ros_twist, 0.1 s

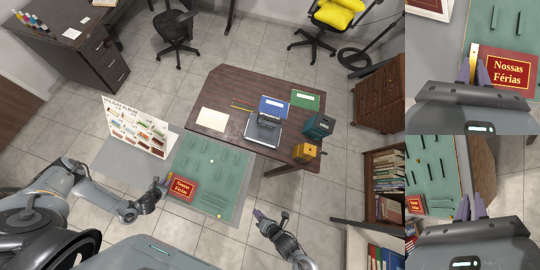R 230 -272 103, 37 36 -86, 5 -93 -37, 14. L 207 239 50, 59 -1 -81, -1 -100 0, 18. Base. Camera 212 20 979, 34 13 -93, 35 -94 0

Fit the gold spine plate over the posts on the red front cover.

right_twist: {linear: {x: 0.000, y: 0.000, z: 0.000}, angular: {x: 0.00, y: 0.00, z: 0.00}}
right_gripper: {position: 0.014}
left_twist: {linear: {x: 0.000, y: 0.000, z: 0.000}, angular: {x: 0.00, y: 0.00, z: 0.00}}
left_gripper: {position: 0.033}
cmd_vel: {linear: {x: 0.000, y: 0.000}, angular: {z: 0.00}}
